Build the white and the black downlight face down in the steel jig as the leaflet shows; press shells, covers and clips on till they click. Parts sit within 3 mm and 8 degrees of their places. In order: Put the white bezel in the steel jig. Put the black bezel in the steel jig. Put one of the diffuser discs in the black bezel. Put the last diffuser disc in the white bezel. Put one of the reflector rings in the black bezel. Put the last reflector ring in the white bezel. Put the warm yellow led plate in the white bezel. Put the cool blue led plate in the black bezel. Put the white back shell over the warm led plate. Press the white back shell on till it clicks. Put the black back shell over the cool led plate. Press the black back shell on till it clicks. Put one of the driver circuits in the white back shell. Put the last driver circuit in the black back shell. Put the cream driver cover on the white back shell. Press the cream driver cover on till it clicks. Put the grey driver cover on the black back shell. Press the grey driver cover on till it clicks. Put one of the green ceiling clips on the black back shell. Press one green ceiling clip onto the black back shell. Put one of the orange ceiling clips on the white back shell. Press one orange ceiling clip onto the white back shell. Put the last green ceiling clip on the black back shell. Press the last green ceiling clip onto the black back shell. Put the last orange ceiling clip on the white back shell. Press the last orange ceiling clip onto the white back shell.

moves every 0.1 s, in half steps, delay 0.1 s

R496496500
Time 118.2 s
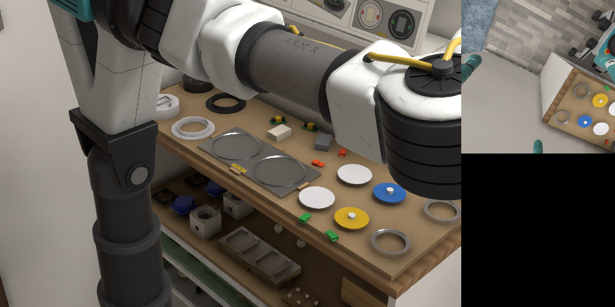C534 R598628429500600500439500579175t500404700i583548700m417548700e536571363

B498504501
B493513503
R493496504 B486525505
B480537507
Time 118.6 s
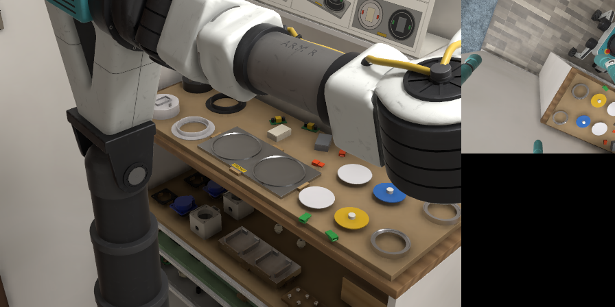C534 R596629430499600500439499579175t500404700i583548700m417548700e534571364

B476546509
B473551511
B471553511
B472551511
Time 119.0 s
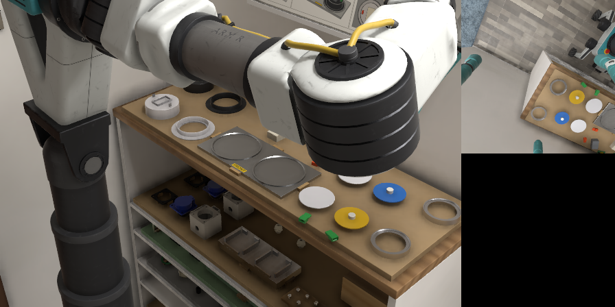C534 R575628445500600500436500577175t500404700i583548700m417548700e518571375

B475545510
B479537508
B484527506
B491515503
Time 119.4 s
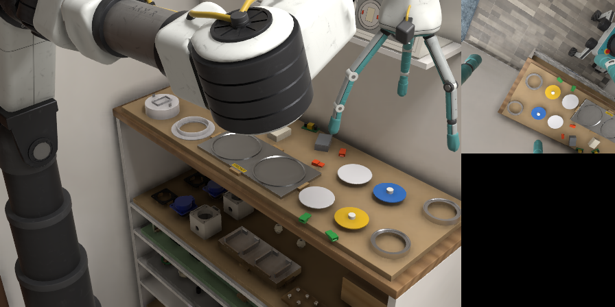C534 R555627458500600500434501575175t500404700i583548700m417548700e500571386

hold
hold
hold
hold
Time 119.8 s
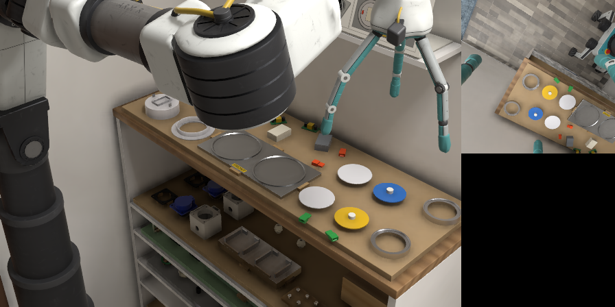C534 R554628458500600500434500575175t500404700i583548700m417548700e496571388

hold
hold
hold
hold
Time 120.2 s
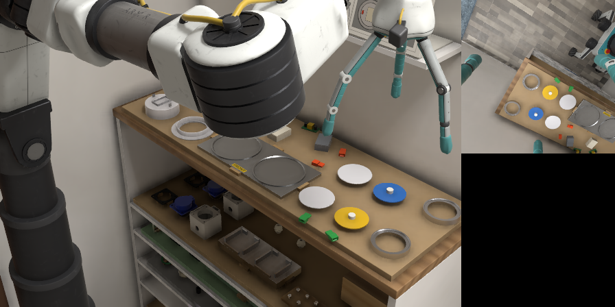C534 R554628458500600500434500575175t500404700i583548700m417548700e496571388

hold
hold
R481506526499500498500
R463514554
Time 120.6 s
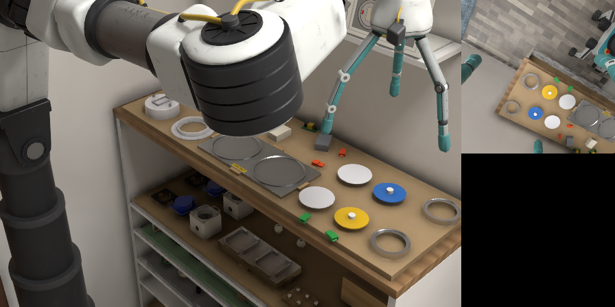C534 R554628458500600500434500575175t500404700i583548700m417548700e496571388

R444522586498500496500
R436526606500500496500
R429530615500500496500
R425532617500500496500
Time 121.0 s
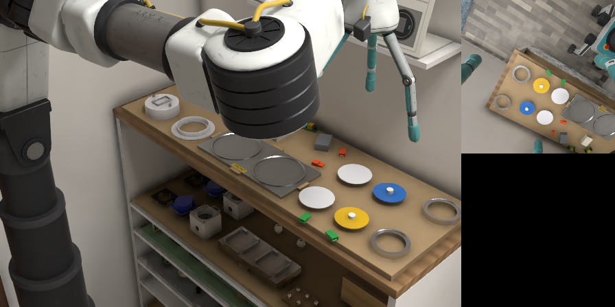C534 R545632473502600499434502575175t500404700i583548700m417548700e501574392

R425532617
R425532617500500496500
R423532618
R423532618500500496500e560554594
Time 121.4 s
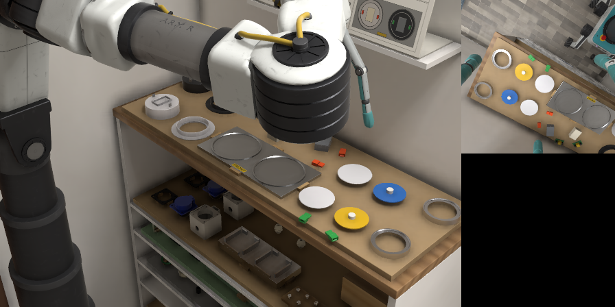C534 R533638493505600499434504575175t500404700i583548700m417548700e512583404

R425532617500500496500e556556604
R425532617500500496500e552544615
R425532617500500496500e546530617
R424532618500498496500e543504619
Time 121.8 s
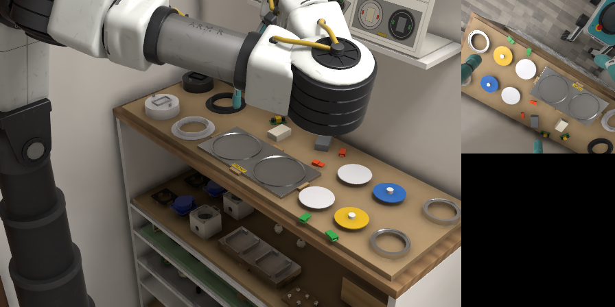C534 R520644513507600498435506575175t500404700i583548700m417548700e523593424

R425532617500498496500e537492621
R425532617500500496500e532484624
R424532615500500496500e523480630
R427532616500500496500e514482634
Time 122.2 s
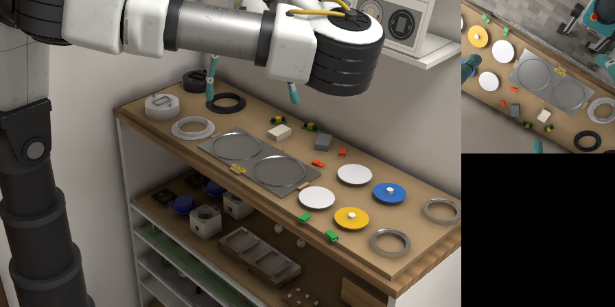C534 R508650533510599498434508575175t500404700i583548700m417548700e530594448

R426532614500500496500e502496637
R426532614500500496500e493496637
R427532612500500496500e486488631
R432530607
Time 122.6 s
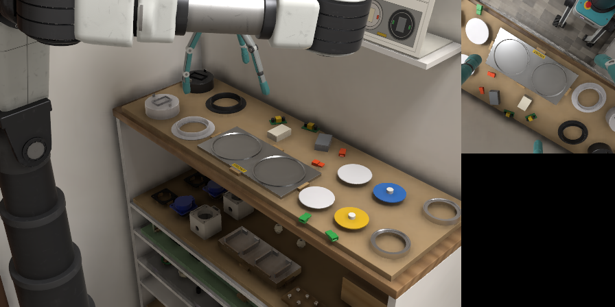C534 R496656553513599497435511575175t500404700i583548700m417548700e531592473

R442524590501500497500
R455518566501500497500
R473510536
hold
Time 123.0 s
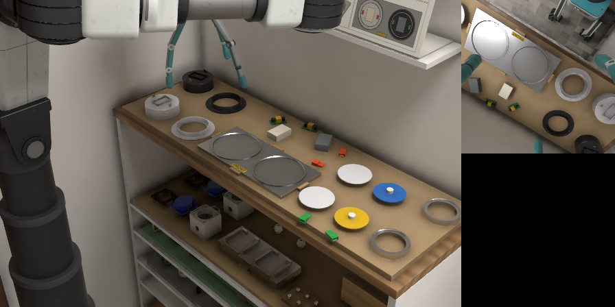C534 R486661568515599496435513575175t500404700i583548700m417548700e527591494

hold
hold
hold
R496498502
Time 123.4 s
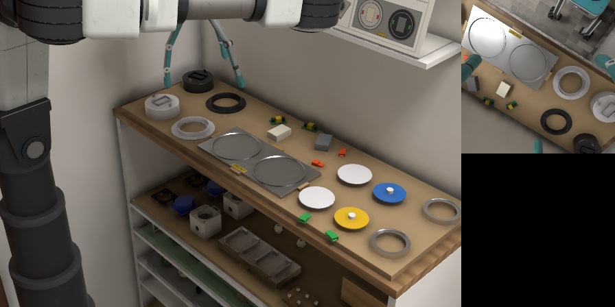C534 R486661569515599497435512575175t500404700i583548700m417548700e526592496

R495498502
R493496503
R493496503
hold
hold
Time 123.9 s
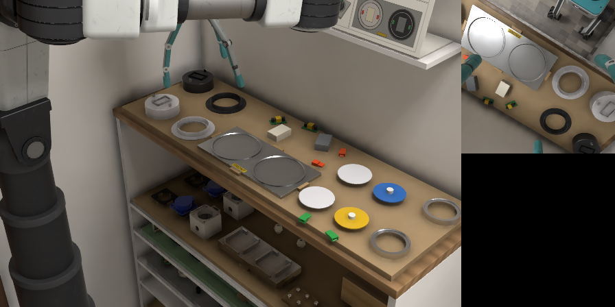C534 R485661569515599497435512575175t500404700i583548700m417548700e526592496

hold
hold
R493508508
R486530522501502502500e492530510
R475560537501506506500e480564520
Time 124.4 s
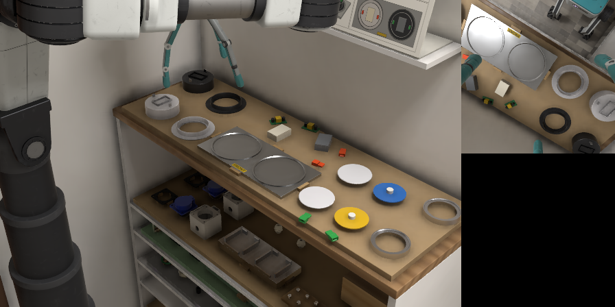C534 R485662570515599497435512575175t500404700i583548700m417548700e526592497

R462584548501510508500e467594528
R457596550502512510500e458604530
R455590542501510508500e458596523
R465566529501508506500e467570515
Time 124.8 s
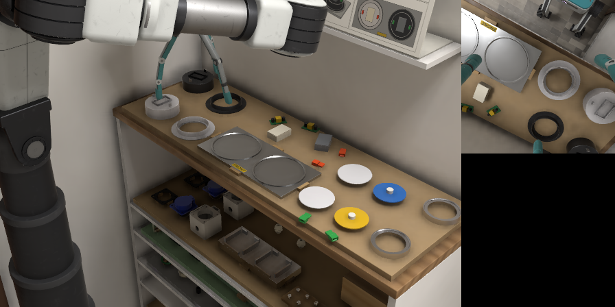C534 R479676578509600496439509579175t500404700i583548700m417548700e520605502

R478536514e482540504
hold
hold
hold
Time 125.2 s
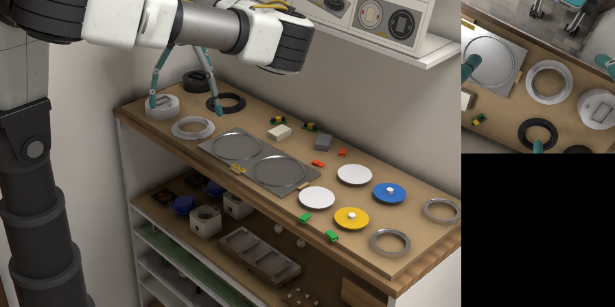C534 R475683581507600496441507580175t500404700i583548700m417548700e516614504

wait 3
R497498499
hold
hold
R497502503500506500500
R498508505503514501500
R497510508503518501500
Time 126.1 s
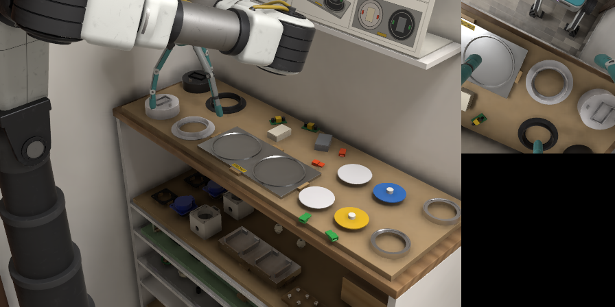C534 R475683581507600496442507581175t500404700i583548700m417548700e516615504

R497512508503520501500t500503500i498499500m502499500
R497512508501520502500t500508500i493496500m507496500
R497512508501520502500t500512500i490494500m510494500
R497510508503518501500t500511500i490495500m510494500
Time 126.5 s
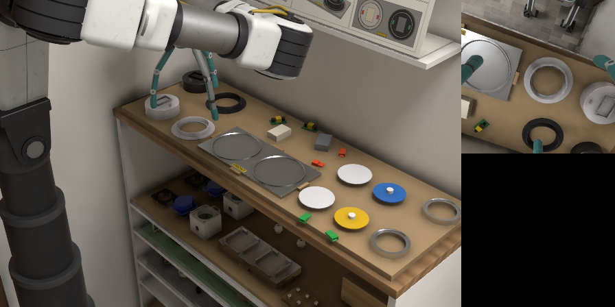C534 R475685582505600497451505587172t500408700i580546700m420546700e515617504

R497510508503518501500t500511500i491495500m510495500
R497510508503520503500t500511500i491495500m510495500
R498512510503520503500t500511500i491494500m509495500
R498512510503520503500t500511500i491494500m509494500
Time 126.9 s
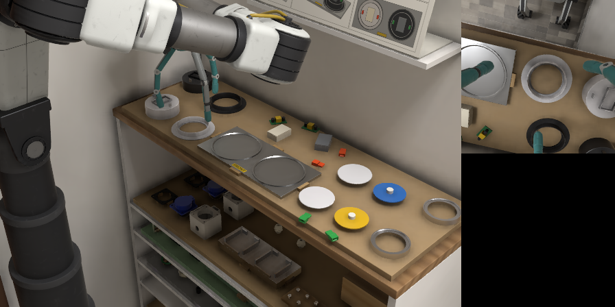C534 R475687583504600498461504592140t500424700i567539700m434539700e514619504

R497510508503520501500t500511500i491494500m509494500
R497510508503518501500t500511500i490495500m510494500
R497512508501518502500t500511500i490495500m510495500
R497512508501520502500t500511500i490495500m510494500
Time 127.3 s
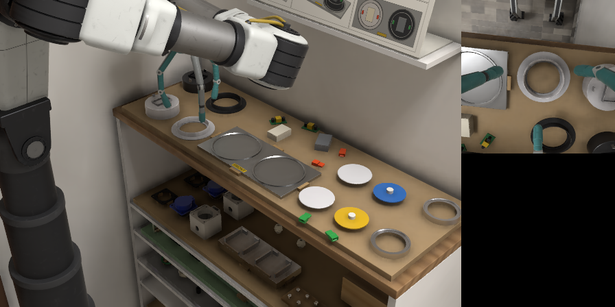C534 R475689585502600499473502596112t500438700i555531700m446531700e513621503

R497512508501520502500t500503500i496497500m504497500
R497510508503518501500t500517498i478487497m522487497
R497510508503516501500t500502500i497498500m503499500
R498506505503512501500t500512498i485492498m514492498
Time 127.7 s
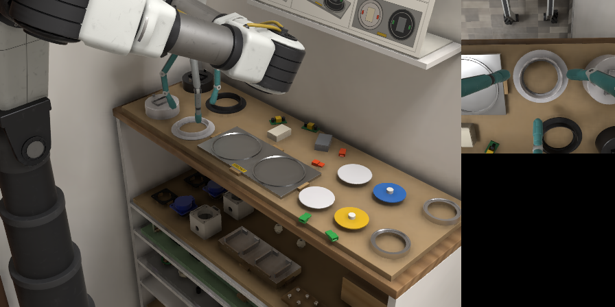C534 R475692586501600499484501599085t500450699i543524699m458524699e512623503

Rt500493501i509505501m491505501
hold
hold
Ri503502500m497502500
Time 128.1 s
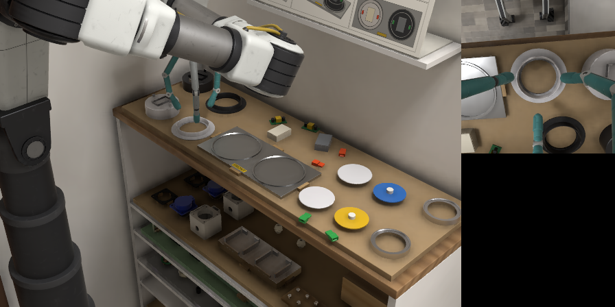C534 R475693587500600500489500599081t500451700i541523699m460523699e511624503

hold
R493504499
R487516495
R484528494
R489536494
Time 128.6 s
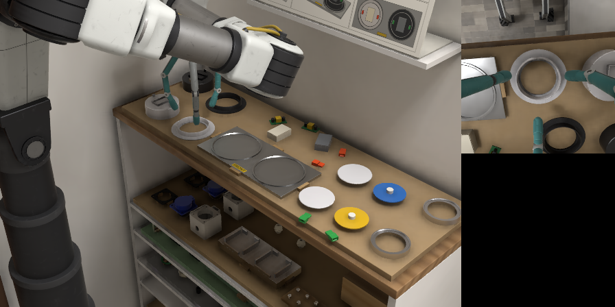C534 R474694587500600500489500599087t500450700i544525699m457525699e511625503

R495536498
R497536499
R496528502
R496518500
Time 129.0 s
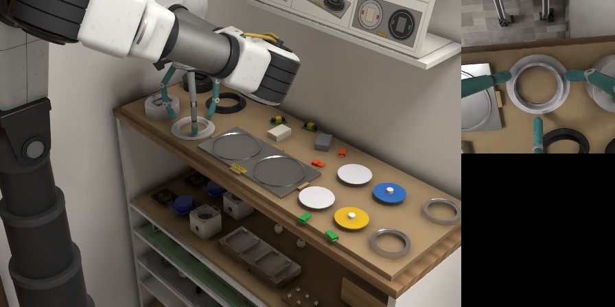C534 R473700586500600500489500599087t500450700i544525699m457525699e510628502

R498508501
R497504499
hold
hold
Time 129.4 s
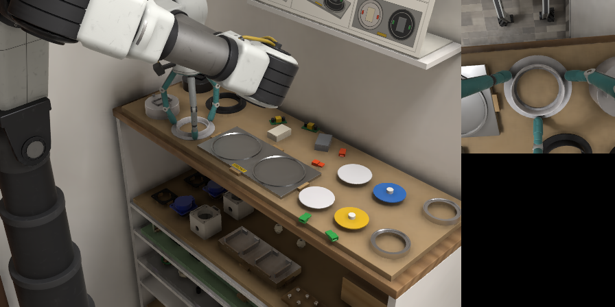C534 R473703586500600500489500599087t500450700i544525699m457525699e509629502

hold
Rt500505500i495497500m505497500
Rt500511500i491494500m509495500
Rt500504500i495496500m505497500
Rt500509498i488493498m512493498
